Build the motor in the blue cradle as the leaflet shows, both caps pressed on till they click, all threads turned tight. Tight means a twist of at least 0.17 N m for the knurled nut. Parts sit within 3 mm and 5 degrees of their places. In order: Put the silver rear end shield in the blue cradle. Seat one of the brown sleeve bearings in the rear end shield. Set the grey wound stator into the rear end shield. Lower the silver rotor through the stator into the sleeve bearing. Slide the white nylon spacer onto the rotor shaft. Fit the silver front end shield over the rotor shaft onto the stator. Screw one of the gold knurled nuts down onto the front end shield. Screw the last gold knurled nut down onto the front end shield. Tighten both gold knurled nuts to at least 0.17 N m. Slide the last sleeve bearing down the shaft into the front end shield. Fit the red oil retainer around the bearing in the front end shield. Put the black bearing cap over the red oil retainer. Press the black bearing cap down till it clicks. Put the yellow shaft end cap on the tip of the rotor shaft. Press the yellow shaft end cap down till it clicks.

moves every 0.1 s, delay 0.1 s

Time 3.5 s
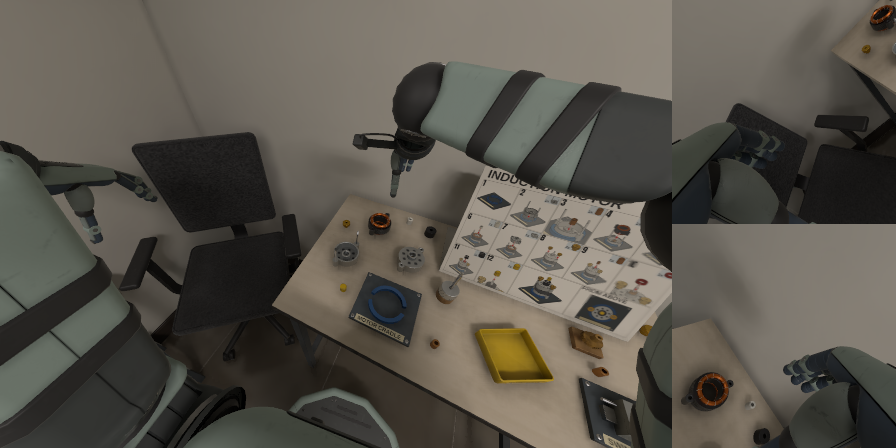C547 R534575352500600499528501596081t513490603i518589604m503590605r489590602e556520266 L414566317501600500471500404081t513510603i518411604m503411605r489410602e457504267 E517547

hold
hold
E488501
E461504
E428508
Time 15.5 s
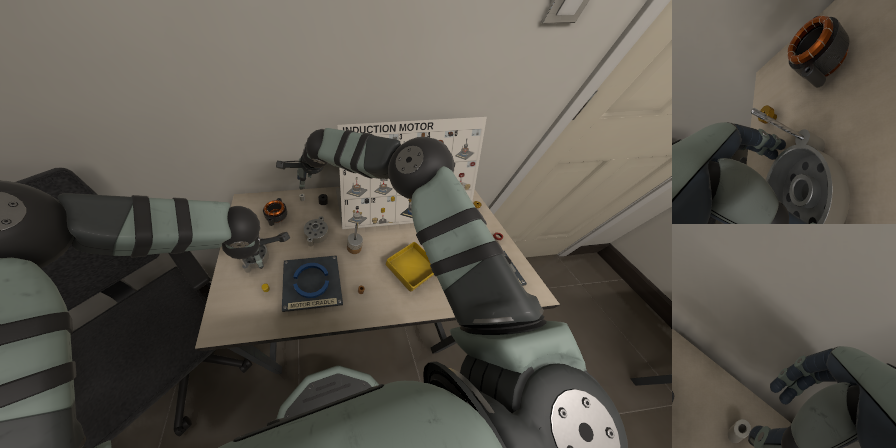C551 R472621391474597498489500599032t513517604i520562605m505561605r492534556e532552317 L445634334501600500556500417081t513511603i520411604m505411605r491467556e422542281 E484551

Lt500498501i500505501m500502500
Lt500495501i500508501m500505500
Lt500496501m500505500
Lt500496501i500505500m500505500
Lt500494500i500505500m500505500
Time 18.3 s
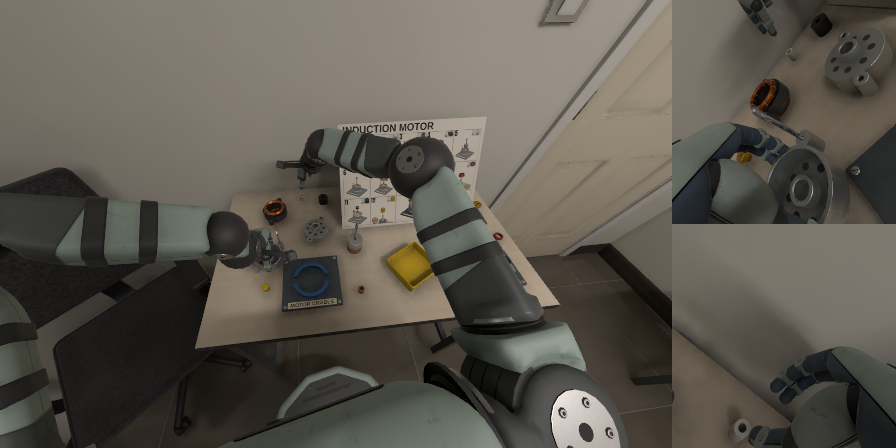C551 R472620391474597498489500599032t513517604i520562605m505561605r492534556e532552317 L460625326500600501513501401068t513502605i520421606m505421605r491465548e417535274 E484551

L521493490500519499500
L521493489500519499500
L521493489500518500500e492503498
L521493489500518500500
L521494489500519500500
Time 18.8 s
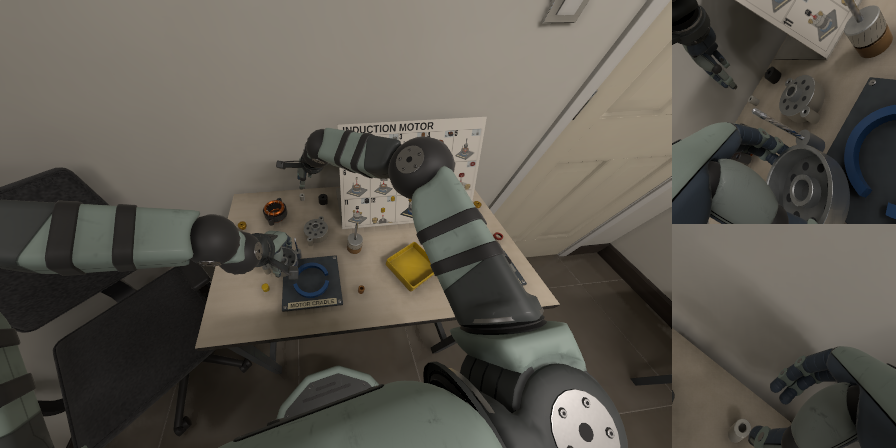C551 R472621391474597498489500599032t513517604i520562605m505561605r492534556e532552317 L471622321500600500479500402068t513502605i520421606m505421605r491465548e414535272 E484551

L521494489500519499500
L521494489500518499500
L521497489500517500500
L519503490500513500500t499484501r500499499
L516508492500509500500
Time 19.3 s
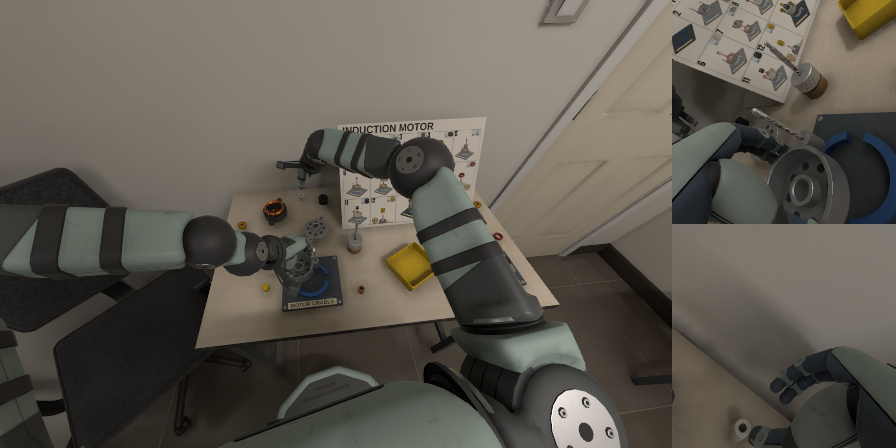C550 R472621391474597498489500599032t513517604i520562605m505561605r492534556e532552317 L481620316500600500449500414068t513502605i520422606m505421605r491465548e414536273 E484551

L509507495
hold
hold
R500499498 L501499499
L503502498500500499500
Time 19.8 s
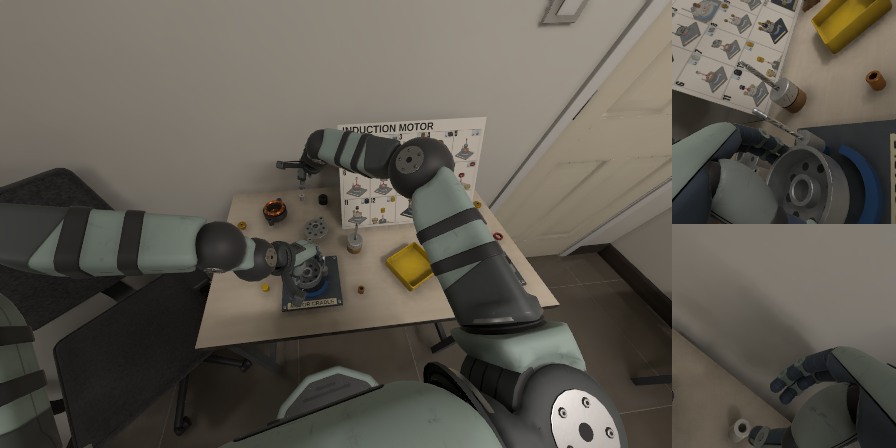C551 R472621391474597498489500599032t513517604i520562605m505561605r492534556e532552317 L484623314500600500445500417068t512502605i520422606m505421605r491464547e415537274 E484551

L506506498500499499500
L505509498
L502509499
L501505499
L500501499
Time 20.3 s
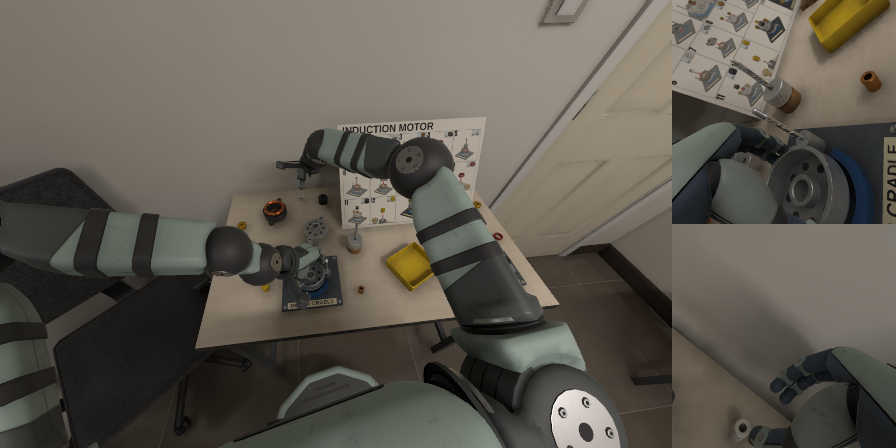C551 R472621391474597498489500599032t513517604i520562605m505561605r492534556e532552317 L486627314501600500445501416068t512502605i520422606m505421605r491464547e416540277 E484551

hold
hold
L500500499501500500500
hold
L501502498
L501503498
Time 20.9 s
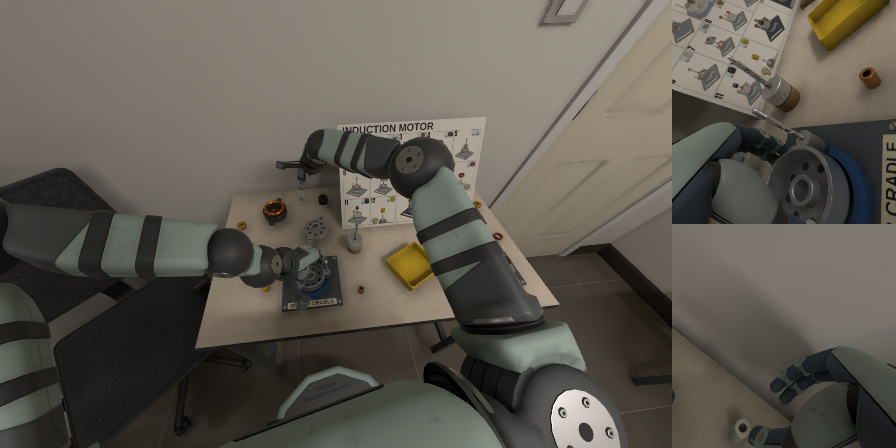C551 R472621391474597498489500599032t513517604i520562605m505561605r492534556e532552317 L486627314501600501446502416068t512502605i520422606m505421605r491464547e416540277 E484551

L500505499
L500505499
L500505499
L501505499
hold
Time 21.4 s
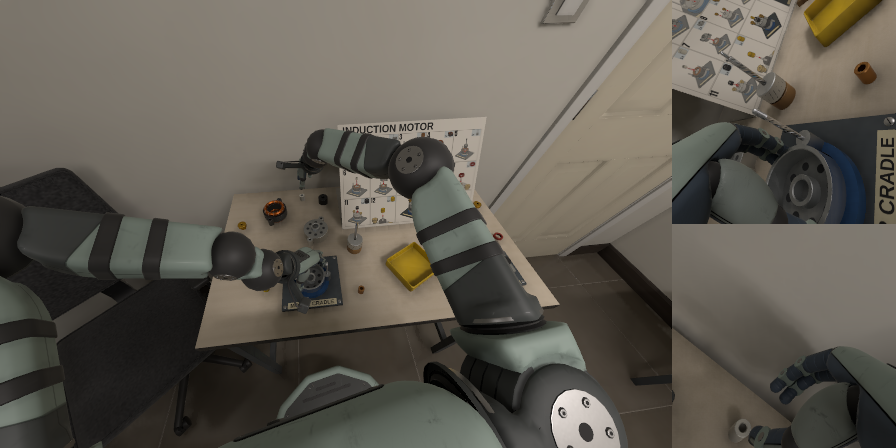C551 R472621391474597498489500599032t513517604i520562605m505561605r492534556e532552317 L486630314501600501445502416068t512502605i520422606m505421605r491464547e417542278 E484551

L500501499
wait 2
Lt501488501i500507500m500507500
Lt500496500i500502500m500502500
Lt500501500i500499500m500499500
hold
Li500499500m500499500
Lt500500501i500499500m500499500
Lt500502500i500497500m500497500
Lt500506499i500493500m500492500r500501502
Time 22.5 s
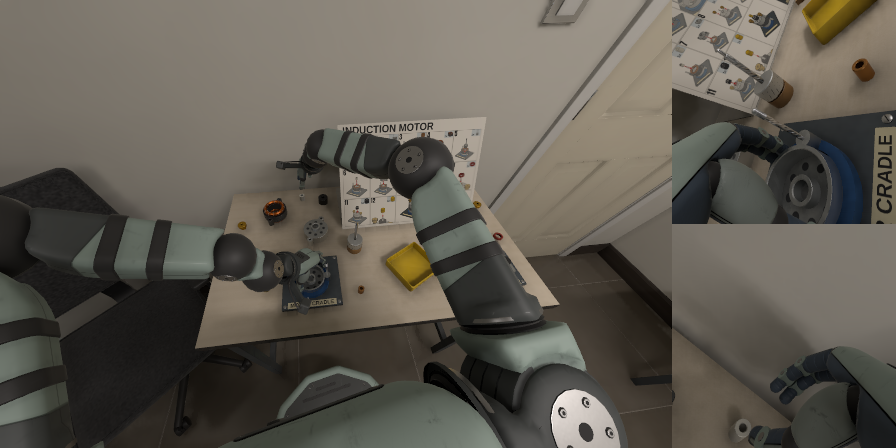C551 R472621391474597498489500599032t513517604i520562605m505561605r492534556e532552317 L486631314501600501446502416073t512505605i520419605m505419605r491464547e416542278 E484551

Li500492499m500492500r500502505
Lm500494500r500502506
Lr500501505
Lt501500500r500500504
hold
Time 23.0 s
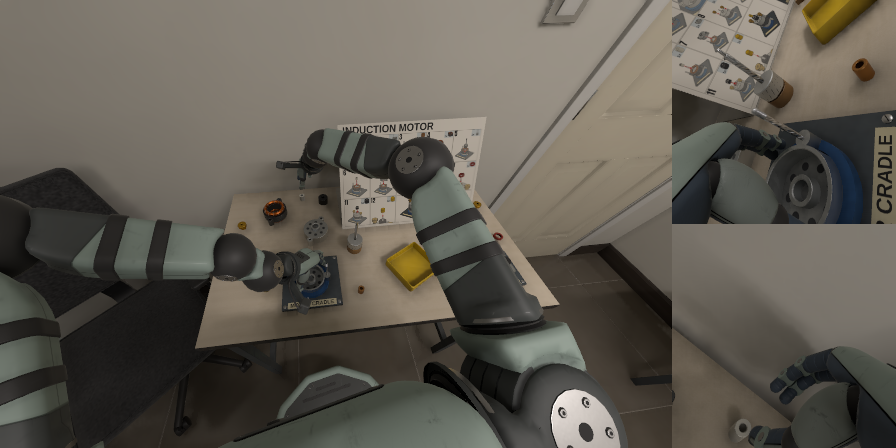C551 R472621391474597498489500599032t513517604i520562605m505561605r492534556e532552317 L486631314501600501446502416081t512511603i520411604m505411605r491466553e416542278 E484551

hold
hold
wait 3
L501489499t500492501i500503501m500503500
L503477499t500489501i500507501m500507500
L512468497501498500500t500487501i500510501m500510500e508480492
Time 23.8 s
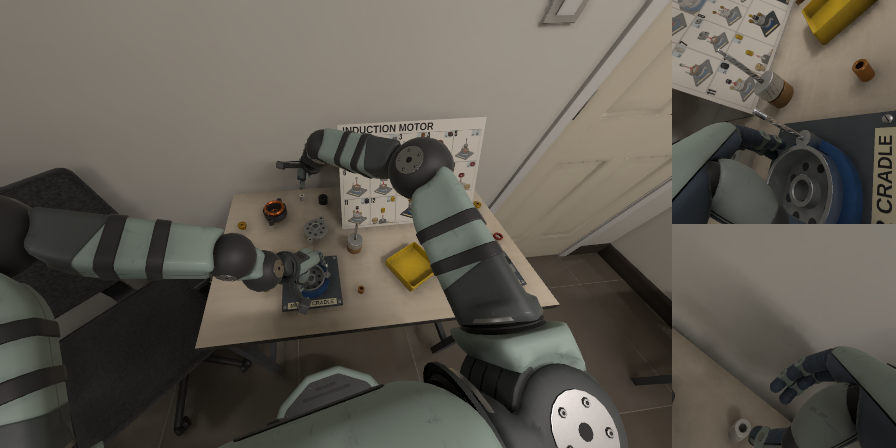C551 R472621391474597497489500599032t513517604i520562605m505561605r492534556e532552317 L486628314501600501446501416081t513506604i520413605m505412605r491466555e417539277 E484551

L524466494502496499500t500488500i500510500m500511500
L538478492503494499500t500489500i500510500m500511500
L548492491503492499500t500489500i500510500m500511500
L553504490504491499500i500510500m500511500
L550510490504492499500t500494500i500511500m500511500
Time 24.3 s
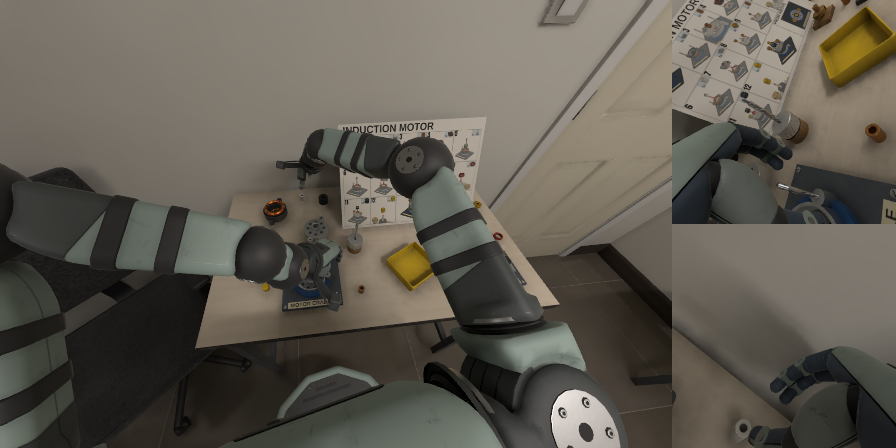C550 R472621391474597498489500599032t513517604i520562605m505561605r492534556e532552317 L503618310503600505454506411046t513488605i520429606m505429605r491466555e440530278 E484551

L535517492503495499500i500504500m500505500
L518521495t500501500i500502500
L506515497t500493499i500504499m500504499
L501506498t499500500i500502500m500502500
Lt500496499i500503499m500503499
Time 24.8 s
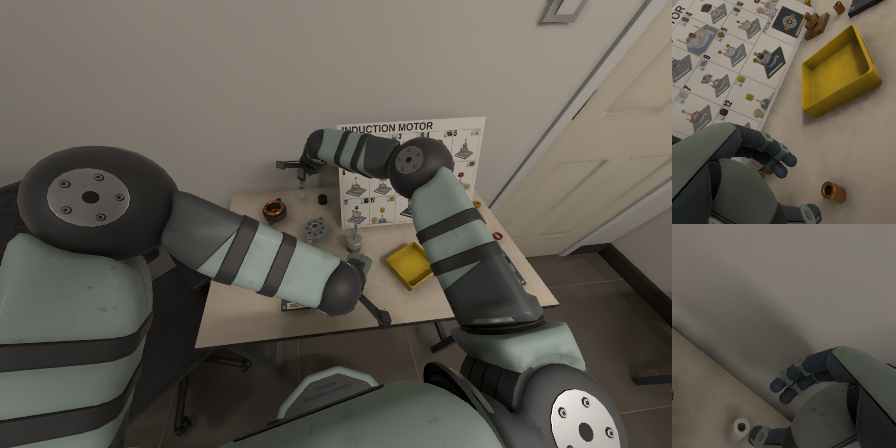C551 R472621391474597497489500599032t513517604i520562605m505561605r492534556e532552317 L516626307503600508459509409031t513482604i520438605m505438605r491466555e456534281 E484551

Lt500501500i500500501m500499500
L500501499i500499500
L503509498i500499500
L506517496e510515508
L505520496e509518509
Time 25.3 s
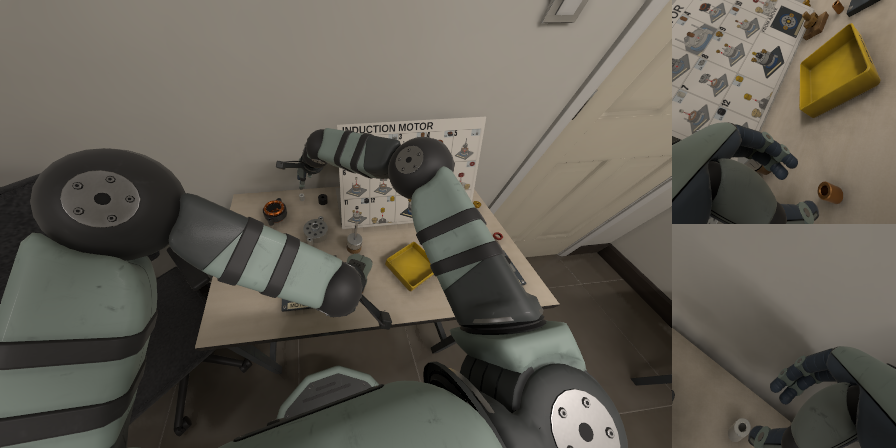C550 R472621391474597498489500599032t513517604i520562605m505561605r492534556e532552317 L517629307504600508459509409032t513482604i520438605m505438605r491466555e458536282 E484551

L502518498e503519510
L499510499e499513507
Le498507504
hold
hold
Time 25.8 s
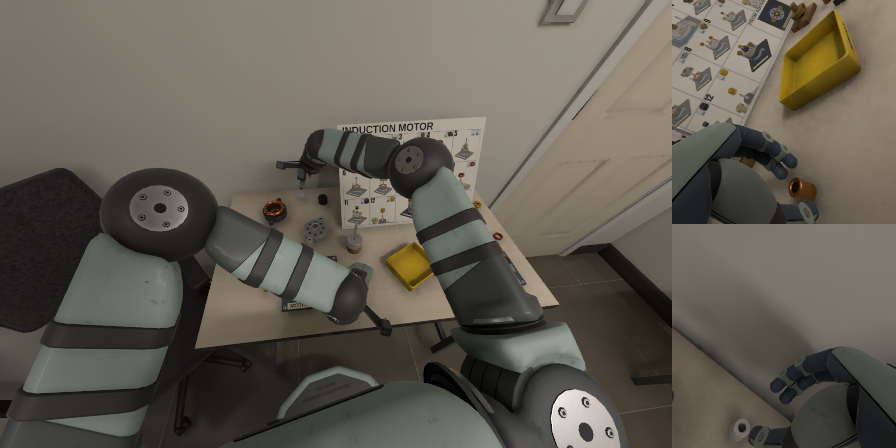C551 R472621391474597498489500599032t513517604i520562605m505561605r492534556e532552317 L518635307504600508460509409032t513482604i520438605m505438605r491466555e459542285 E484551

Lt500499500i500501500m500501500
L500500499t500496500i500504500m500504500
hold
Lt500496500i500504500m500504500
Lt500497500i500504500m500504500
Lt500497500i500504500m500504500
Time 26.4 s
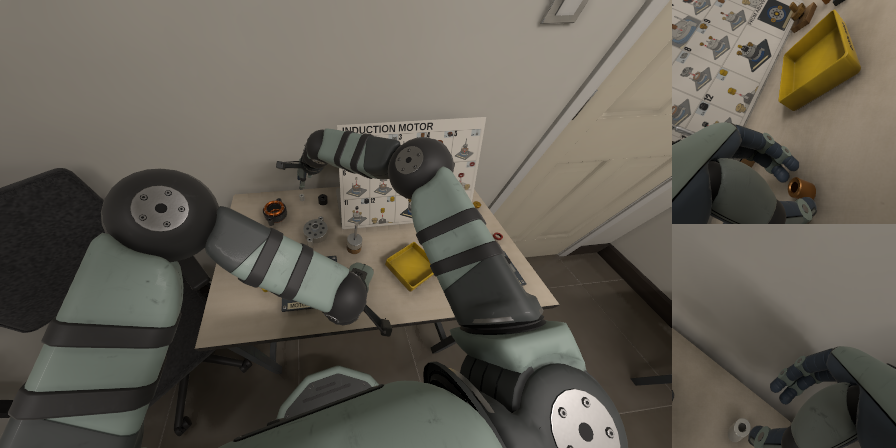C551 R472621391474597497489500599032t513517604i520562605m505561605r492534556e532552317 L518635307504600508460509409023t513478604i520443605m505442605r491466555e459542285 E484551

Lt500497500i500504500m500504500
Lt500497500i500505500m500504500
Lt500497500i500505500m500504500
Lt500496500i500505500m500504500
Li500505500m500504500
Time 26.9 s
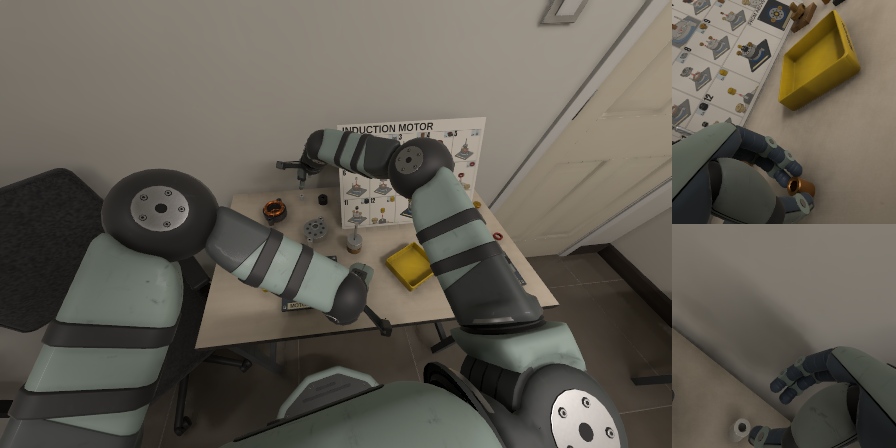C551 R472621391474597498489500599032t513517604i520562605m505561605r492534556e532552317 L518635307504600508460509409013t513474604i520449605m505449605r491466555e459542285 E484551

Lt500501500i500501500m500505500
Lt500495499i499502499m500501499
Lt501486495i499506497m500504497r500500498
Lt502479492i498509496m500506496
Lt501485494i499507497m500506497r500500498
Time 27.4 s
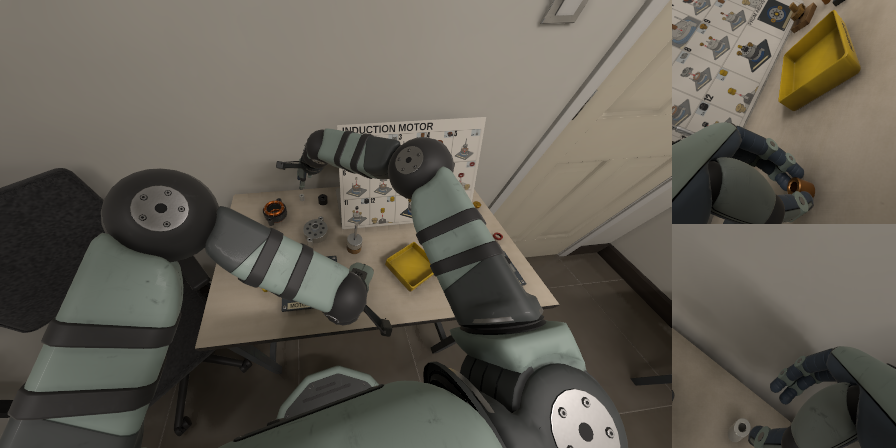C551 R472621391474597498489500599032t513517604i520562605m505561605r492534556e532552317 L518635307504600508460509409009t513472604i520452605m505450605r491466554e459542285 E484551

Lt501486495m500507497r500500498
Lt501486495i498508497r500500498
Lt501485495m499508497r500500498
Lr500500498
Lt502484494r500500498
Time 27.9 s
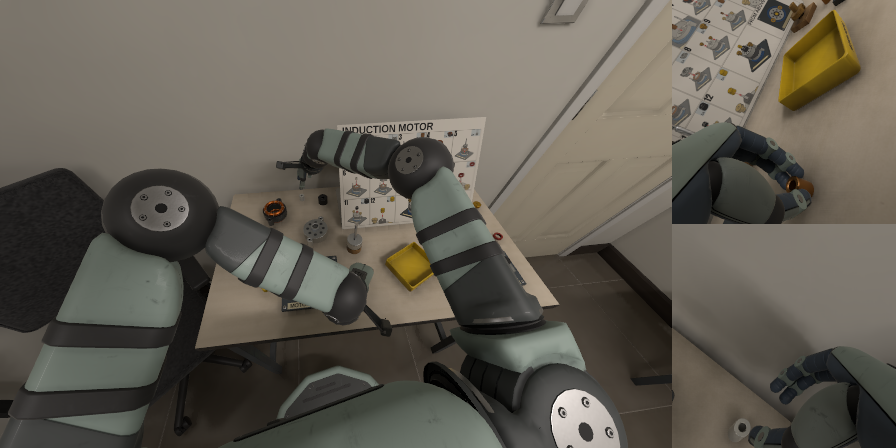C551 R472621391474597498489500599032t513517604i520562605m505561605r492534556e532552317 L518635307504600508460509409008t513472604i520452605m505450605r491466551e459542285 E484551

L500497498t502483494i499509497m500508496r500499498
L499488498r500499498
L495477498r500499498
L484467496t502482494m500509496
L473462493500499500500t502482493r500499499
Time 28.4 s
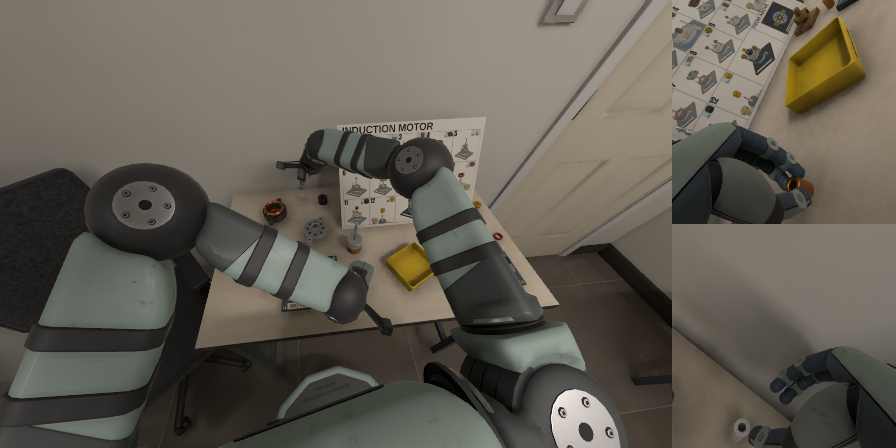C551 R472621391474597497489500599032t513517604i520562605m505561605r492534556e532552317 L517629306504600508459509409007t513471604i521452605m505451605r491465548e454536282 E484551

L461464493
L454470496i497509496e443484483
L451475506t501481492m499510495e436494483
L455480516i497510496e439503484
L463500519500500501500m500511495e454515494
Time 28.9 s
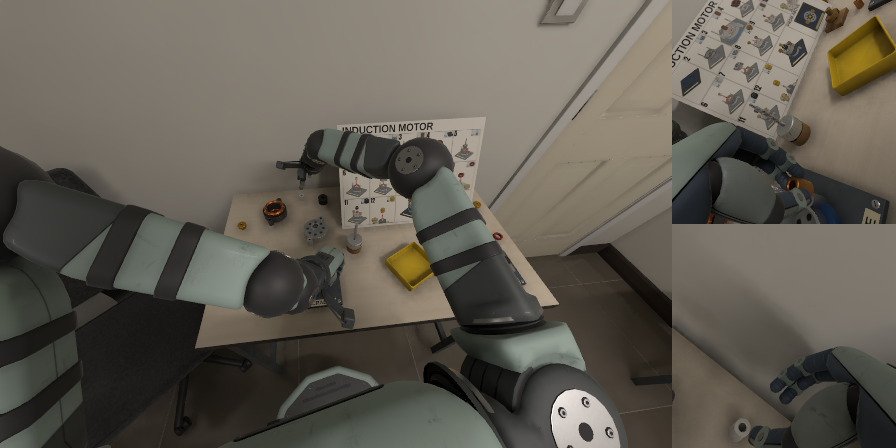C550 R472621391474597498489500599032t513517604i520562605m505561605r492534556e532552317 L495613307503600509460509409007t513471604i520452605m504450605r491464547e426528273 E484551

L474522516
L487533509
L496531503
L500519499
hold
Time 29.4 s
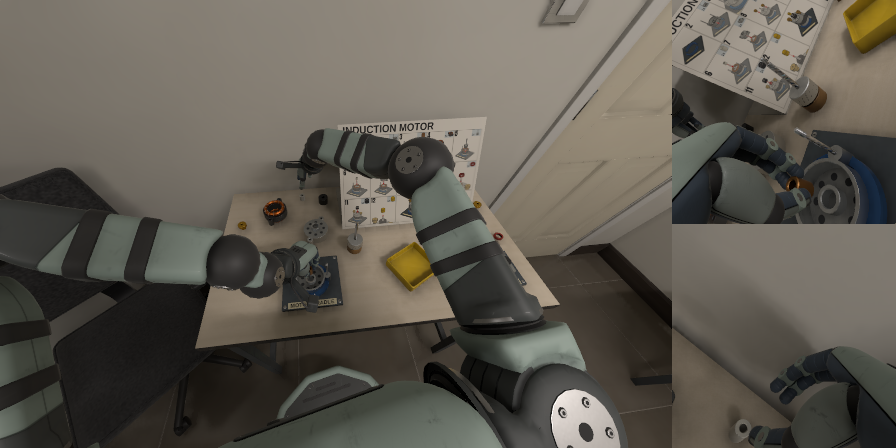C551 R472621391474597497489500599032t513517604i520562605m505561605r492534556e532552317 L486624313503600508460509409007t513471604i520452605m506450605r491464547e419538277 E484551

hold
hold
L501506499
L501511498501500501500
L500511498
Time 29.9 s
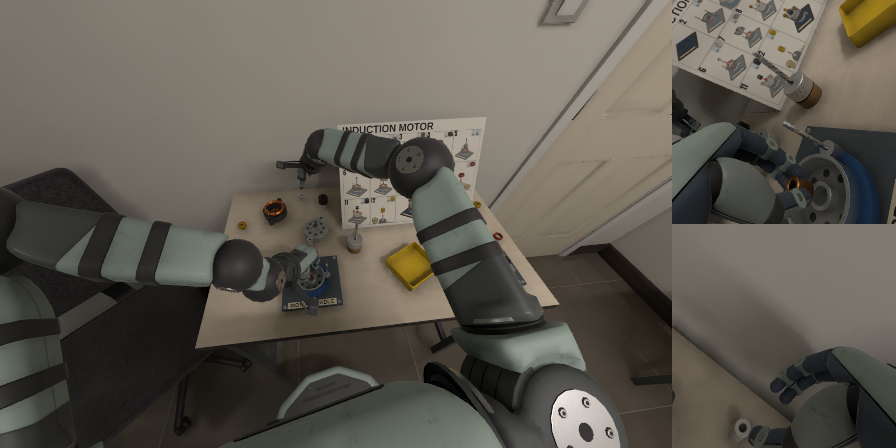C550 R472621391474597498489500599032t513517604i520562605m505561605r492534556e532552317 L486626313503600509460509409007t513471604i520452605m506450605r491464547e420540279 E484551

L500506498
L500504499
L500503499
L500502499
hold
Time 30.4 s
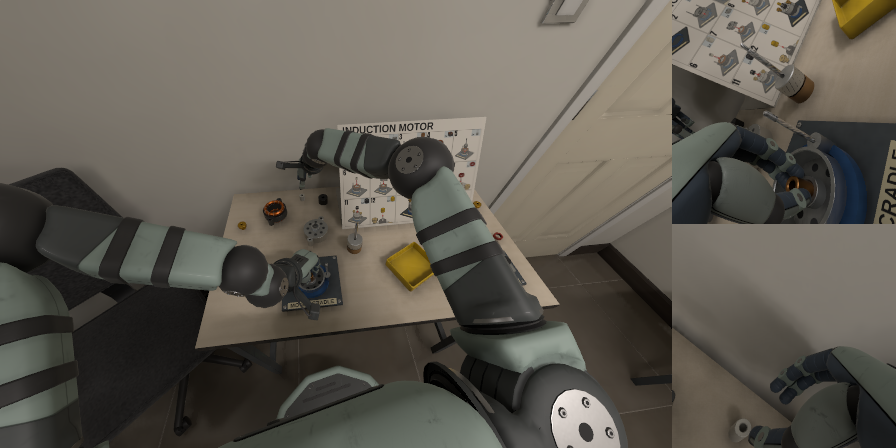C550 R472621391474597498489500599032t513517604i520562605m505561605r492534556e532552317 L486629313502599510460510409007t513471604i520452605m506450605r491464547e421541280 E484551

hold
L500504499
L500507499
hold
hold
hold
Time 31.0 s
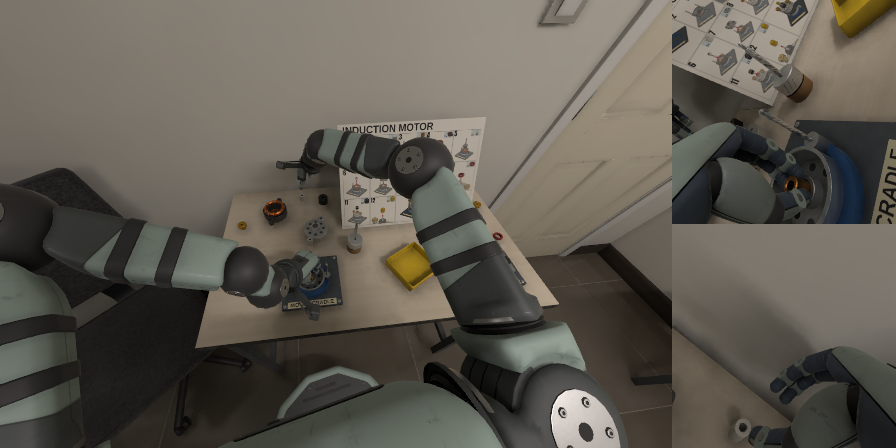C550 R472621391474597498489500599032t513517604i520562605m505561605r492534556e532552317 L486630313502599510460510409007t513471604i520452605m506451605r491464547e421542281 E484551

L500505499
L500506499
L499506499
Lt502480492i499508497m499511494
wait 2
L500501499500500500500t501490497i499504499m499506498
L501499498t500501500i499500500m500501500
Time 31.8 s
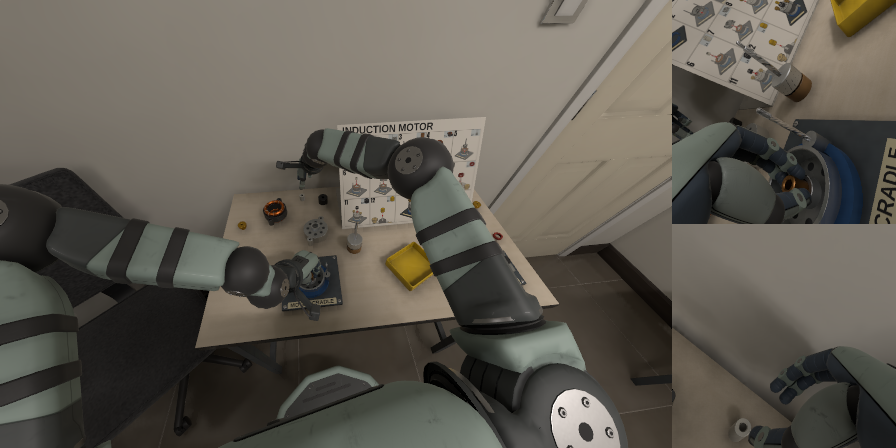C550 R472621391474597498489500599032t513517604i520562605m505561605r492534556e532553317 L486630314502599510460510409007t513471604i521453605m506450605r491464547e421543281 E484551

L501499498i499499500m500500501
Lt500501500m500499500
Li500499500
Lt500501500i500499500m500499499
Lt500505500i500495500m501496499
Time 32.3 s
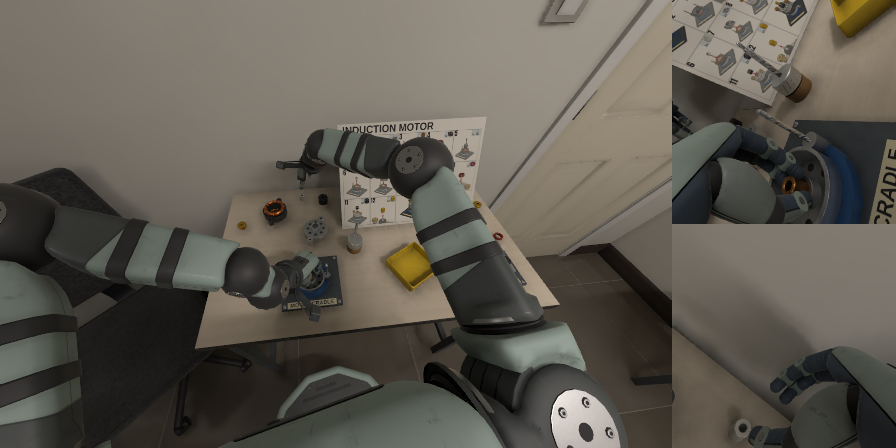C551 R472621391474597498489500599032t513517604i520562605m505561605r492534556e532552317 L486630313502599510460510409012t513474604i520451605m505448605r491464547e421542281 E484551

Li500492499m500495499r500501504
Li500493500m500495500r500502505
Lm500498500r500502506
Lt500502501i500497501m500498501
Lr500500503
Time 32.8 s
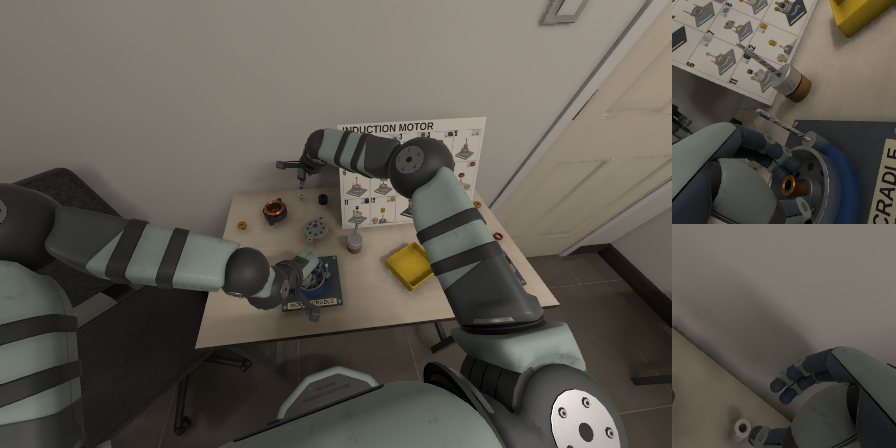C551 R472621391474597498489500599032t513517604i520562605m505561605r492534556e532552317 L486630313502599510460510409024t513479604i520442605m506442605r491466554e421542281 E484551

hold
hold
L499490501497500500500
L498483502494500500500
L499486501495500500500
L500494499e495501498
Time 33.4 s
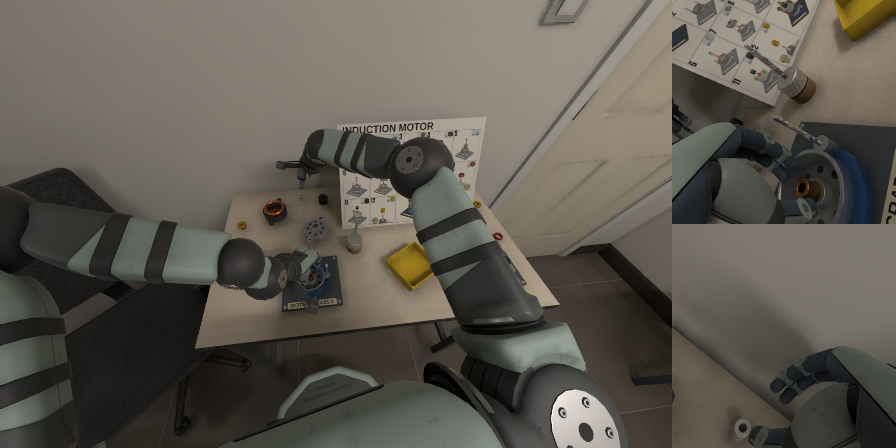C550 R472621391474597498489500599032t513517604i520562605m505561605r492534556e532552317 L486626313502600504460505408026t513480605i520442605m506442605r491466555e420539278 E484551

hold
hold
Lt500496500i500502500m500502500
Lt500493500i500506500m500505500
Lm500506500
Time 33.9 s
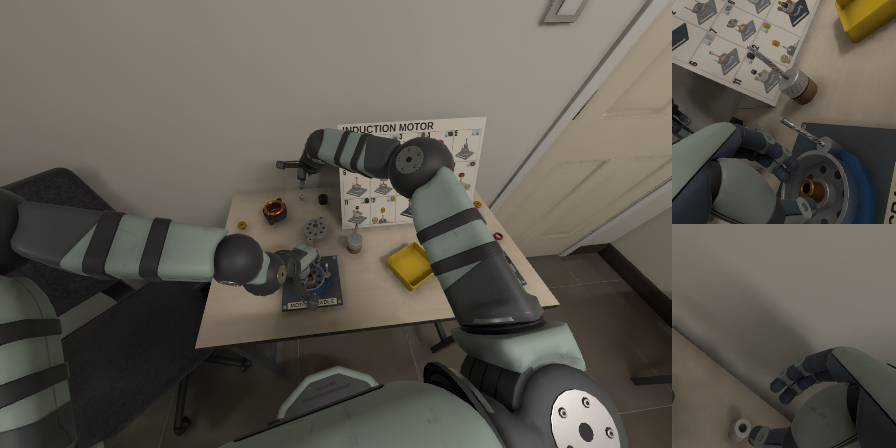C551 R472621391474597498489500599032t513517604i520562605m505561605r492534556e532552317 L486625313502600504460504408021t513477605i520444606m506443606r491466555e419540278 E484551

Lt500494500i500506500m500506500
Lt500494500i500506500m500506500
Lt500497500i500504500m500503500
Lt500494498i499503499m499503499
Lt499498500i500502500m500502500
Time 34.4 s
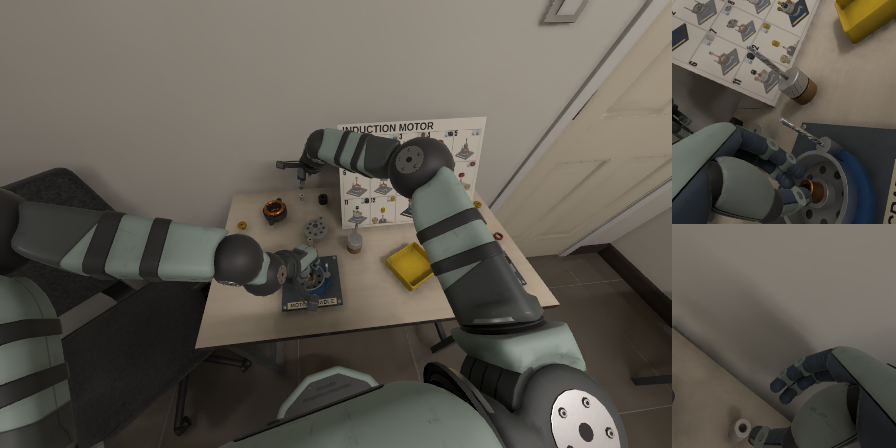C551 R472621391474597498489500599032t513517604i520562605m505561605r492534556e532552317 L486625313502600504460504408005t513469605i520452605m505451605r491466555e419540278 E484551

Lm500502500
Lt500501500i500501500
hold
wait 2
L501502499
L501504499
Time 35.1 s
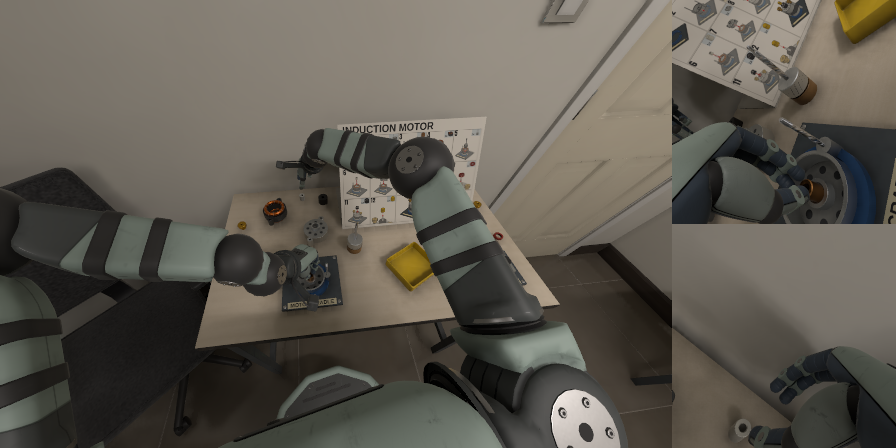C551 R472621391474597498489500599032t513517604i520562605m505561605r492534556e532552317 L486626313502600504460504408003t513468604i520453605m505453605r491466555e419540278 E484551

L501505499
L500505499
hold
hold
Lt500501501
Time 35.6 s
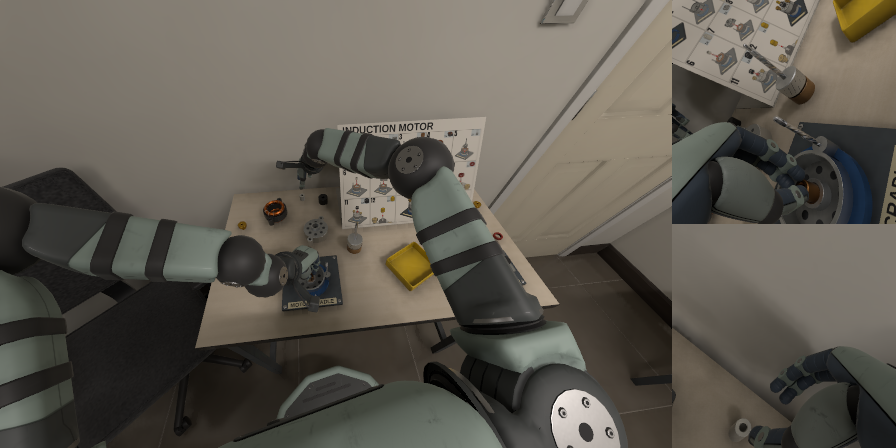C550 R472620391474597498489500599032t513517604i520562605m505561605r492534556e532552317 L486627314502600504460505408003t513468604i520453605m505452606r491466555e419541279 E484551

Lm500501499
hold
L499505499
L499506499m500501500
hold
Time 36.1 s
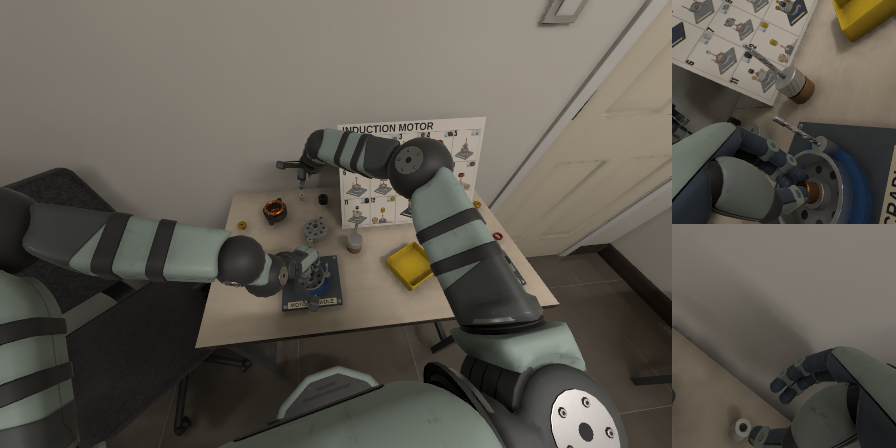C550 R472621391474597498489500599032t513517604i520562605m505561605r492534556e532552317 L486627314502600504460505408003t512468605i520453605m505453605r491466555e419541279 E484551

hold
hold
L500506500
L500507500
Lt501500500
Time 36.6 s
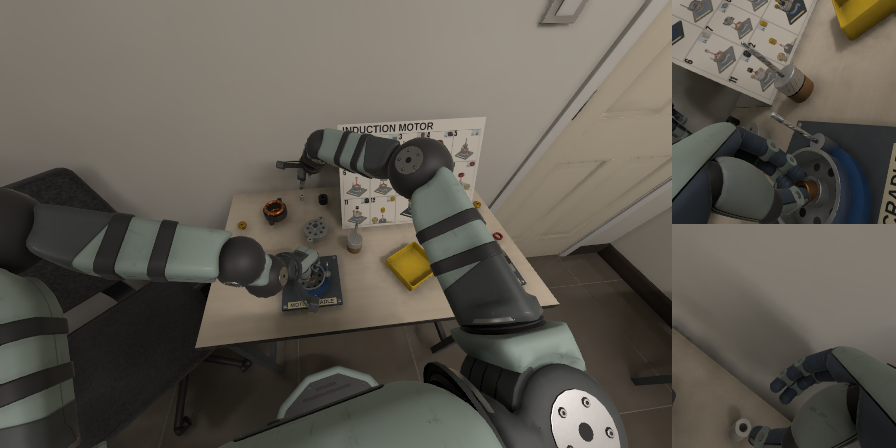C550 R472620391474597498489500599032t513517604i520562605m505561605r492534556e532552317 L486628314502600504460505408004t512469605i520453605m505453605r491466555e419541280 E484551

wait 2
L500502499t502503500i500496500m500496500
L500499498t502507500i500493500m500491500
L501499498t502511500i500491500m500490500
L501499498t501511500m500494500
Lt500506500
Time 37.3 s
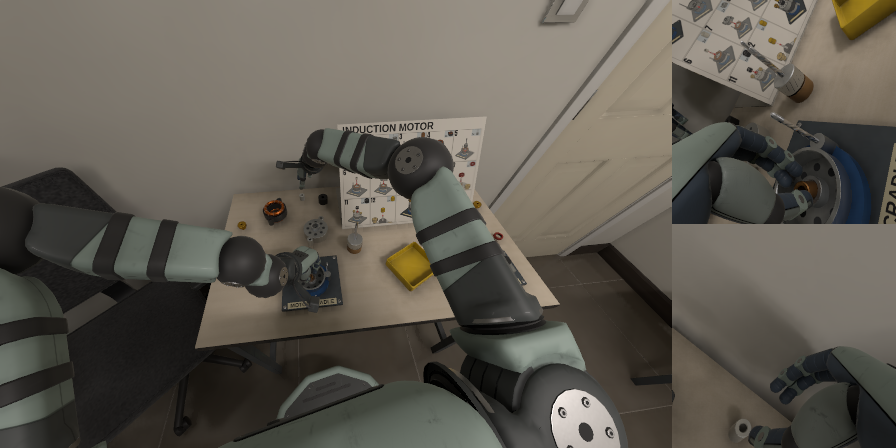C551 R472621391475597497489500599032t513517604i520562605m505561605r492534556e532552317 L486628313502600504460504408019t514477605i520446605m505444605r491466555e420541279 E484551

Lt499500500
L500498499
L500495500
L500492500
hold
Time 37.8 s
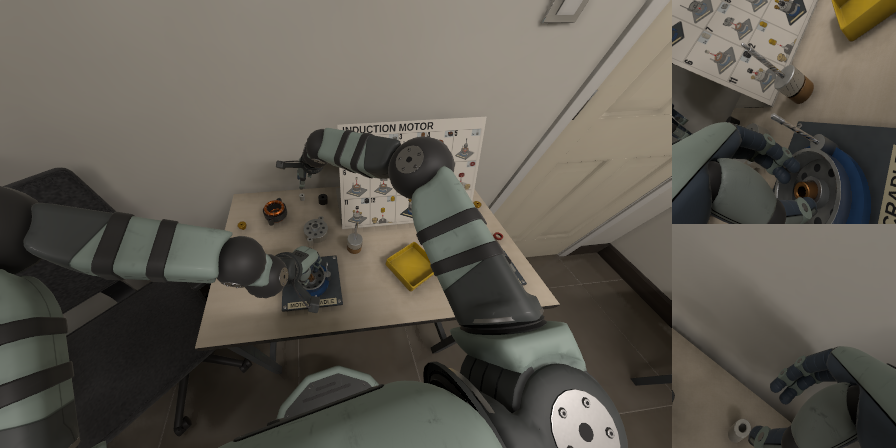C551 R472620391474597498489500599032t513517604i520562605m505561605r492534556e532552317 L486626313502600504460504408023t513479605i520444605m505443605r491466555e419540278 E484551

L500497499t500499500
hold
hold
Lt500498500i500501500m500502500
Lt499495500i500504500m500505500
hold
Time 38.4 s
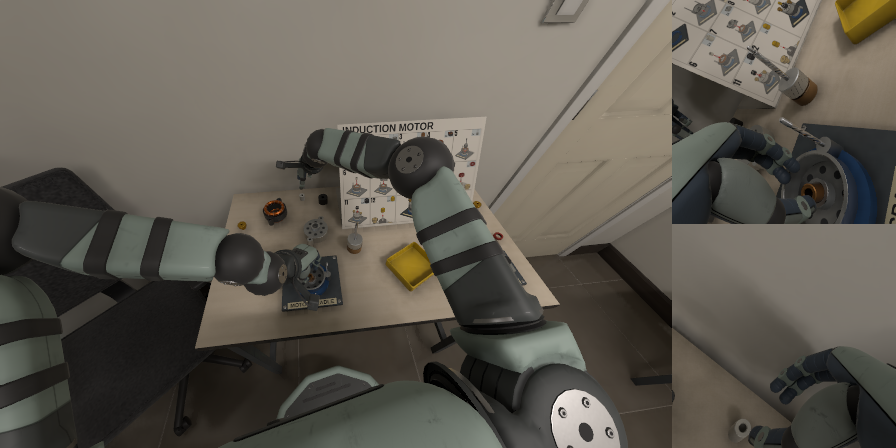C551 R472621391474597498489500599032t513517604i520562605m505561605r492534556e532552317 L486625314502600504460504408019t513476605i520445605m505445605r491466555e419539278 E484551

Lt500495500i500505500m500505500
Lt500495500i500505500m500505500
Lt500495500i500505500m500505500
Lt500499500i500501500m500501500
Lt500494498i500503499m500503499
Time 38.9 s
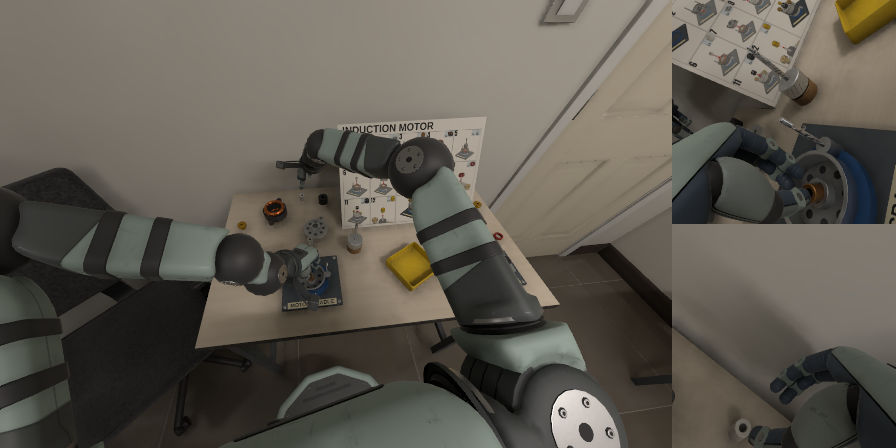C551 R472621391474597498489500599032t513517604i520562605m505561605r492534556e532552317 L486625314502600504460504408002t513468604i520452605m506453605r491466555e419539278 E484551

Lt500499500i500501500m500501500
Lt500497499m500502499
Lt501494498i499503499m499503499r500500499
Lt501488495i499506497m499506497r500500498
Lt501489496i499506498
L500500499r500500498
L500503499t500501500i500500501m500499500r500500498
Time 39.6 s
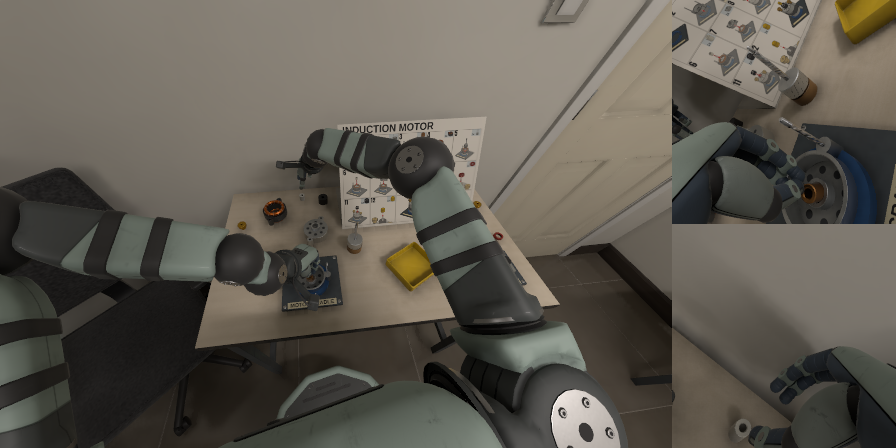C551 R472621391474597498489500599032t513517604i520562605m505561605r492534556e532552317 L486625314502600504460504408000t513461602i520455604m505457603r491466553e419539278 E484551

L501506499t499507503i500498501m501497502r500501503
L501507499
L501506499
L500505498
Lt501503501m500499500
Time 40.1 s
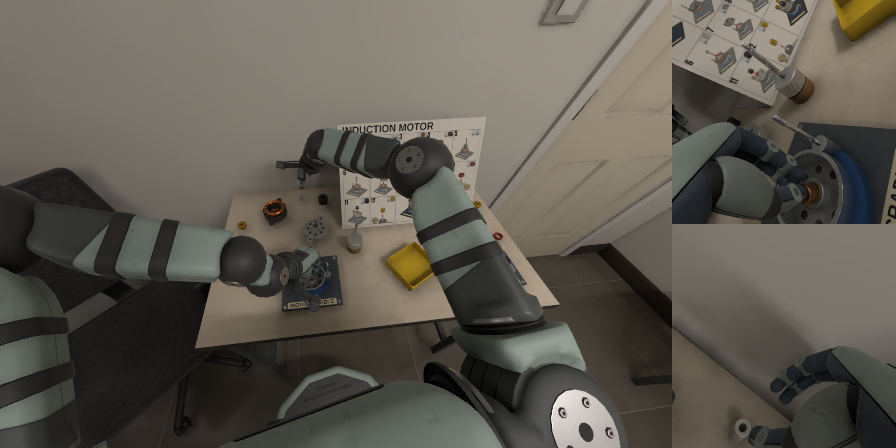C550 R472620391474597498489500599032t513517604i520562605m505561605r492534556e532552317 L486627314502600504460505408000t511466604i520453605m506454605r491467556e420541280 E484551

hold
Lt502504501
L500504499t502506501i500499500m500499500
L500502498t502511501i500495500m500495500
L500499498t503516501i500492500m500492500
Lt503519500i500492500m500491500
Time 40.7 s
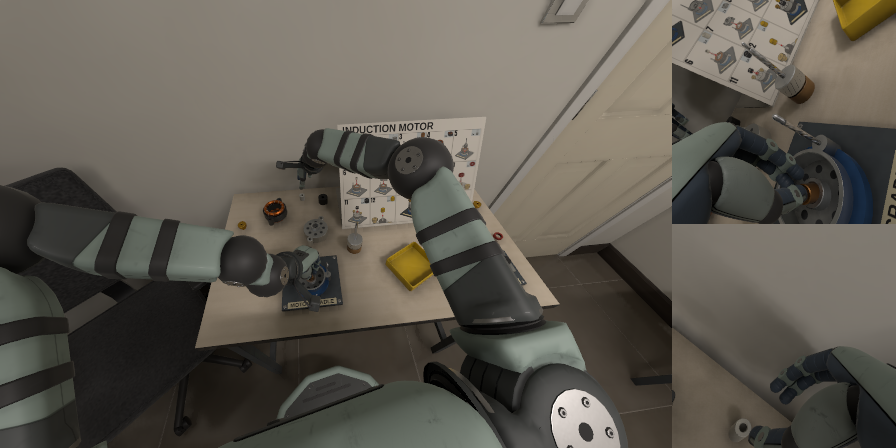C551 R472621391474597497489500599032t513517604i520562605m505561605r492534556e532552317 L486627314502600504460505408007t512469603i520449605m506449605r491467556e420540279 E484551

L501499497t503519500
L501499498501500500500t500505500
Lt498496500
hold
Lt499495500
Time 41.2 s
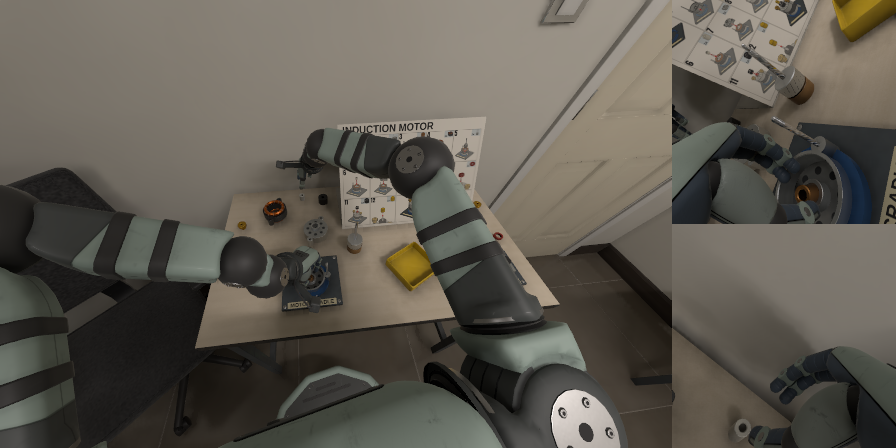C551 R472620391474597498489500599032t513517604i520562605m505561605r492534556e532552317 L486627314502600505460505408024t513480604i520444605m506443605r491467556e420540279 E484551

L500498499
L500492499
L500484499
L500475499
L501469499e493486488
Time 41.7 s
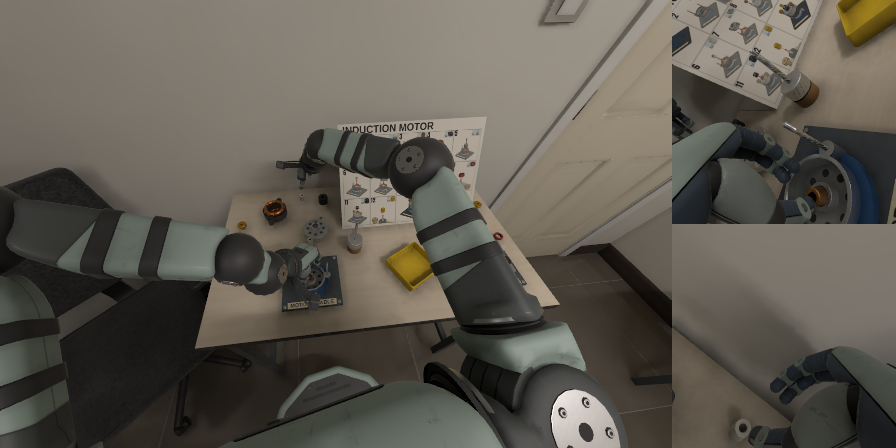C551 R472621391474597498489500599032t513517604i520562605m505561605r492534556e532552317 L486621314502600505460505408022t513478604i520444605m506443605r491467556e420536276 E484551

L501469499500500499500e493487487
L500474499
L500484499
hold
hold
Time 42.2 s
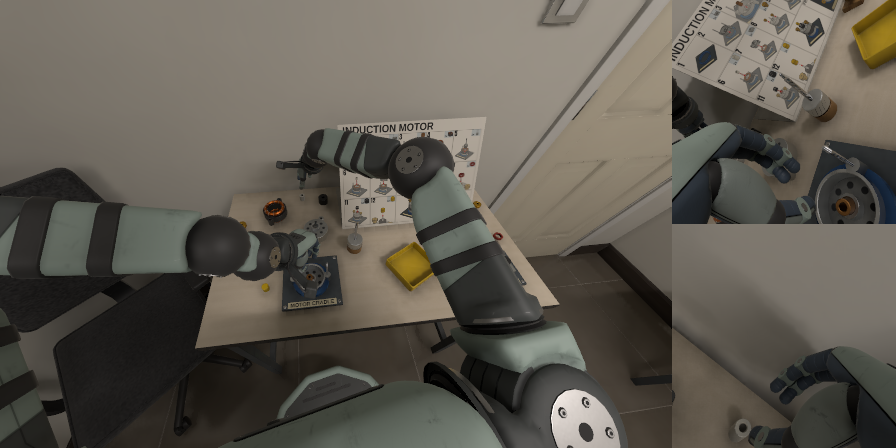C550 R472621391474597498489500599032t513517604i520562605m505561605r492534556e532552317 L486611314503600505460505408022t513478604i520444605m506443605r491467556e418531271 E484551

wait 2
Li500499500
Lt512494500i501489501m500496501r500500501
Lt532480494i502470498m500480504r500501513
Lt541465481i502453489m499452497r498479539
Lt530453468i502451478m498441485r495435539
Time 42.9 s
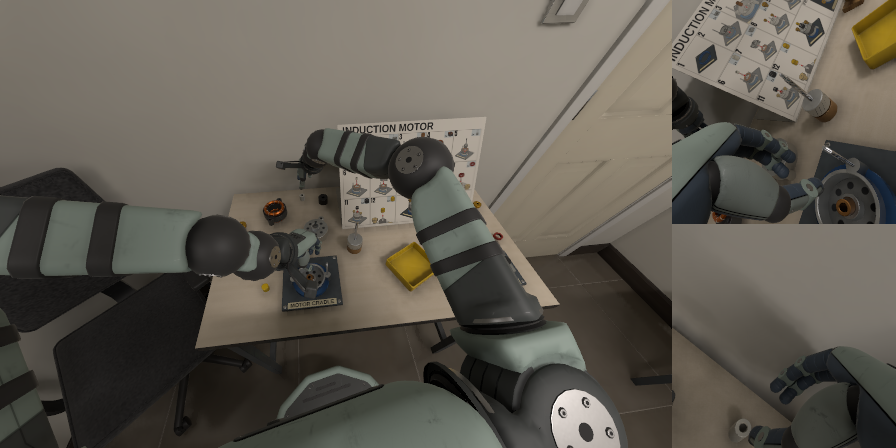C551 R472621391474597498489500599032t513517604i520562605m505561605r492534556e532552317 L486611314503600505460505408031t543461599i522415604m506420609r491467573e418531271 E484551

Lt503451462i501466479m498451477r494417515
Lt491467474r496436490
Lt491484486i499497497m500493494r499472484
Lt496497497i496510509m500507506r500493493
Lt499510507i492534522m499540519r501515508
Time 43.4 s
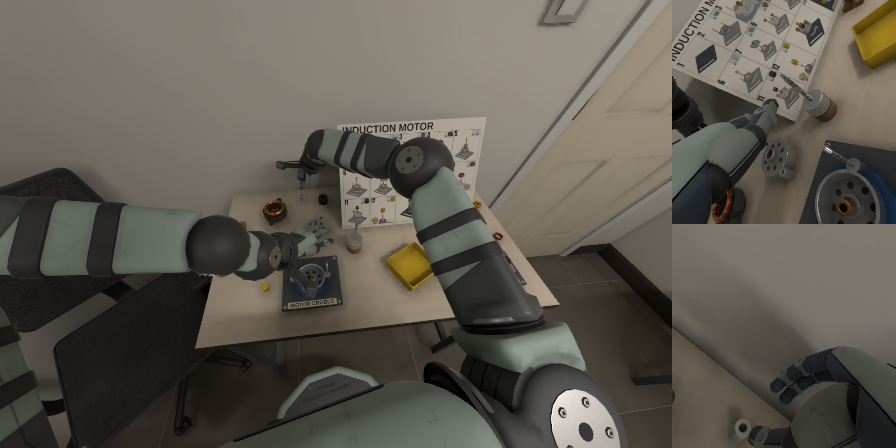C551 R472621391474597498489500599032t513517604i520562605m505561605r492534556e532552317 L486611314503600504460505408022t549414562i521384587m504375590r486385589e418531271 E484551

Lt492524512i493559521m500576503r503557508
Lt482535509i496561512m501577470r505578480
Lt473537498i499545500m502548460r505559458
Lt479527494i500520497r503525462
Lt489515496
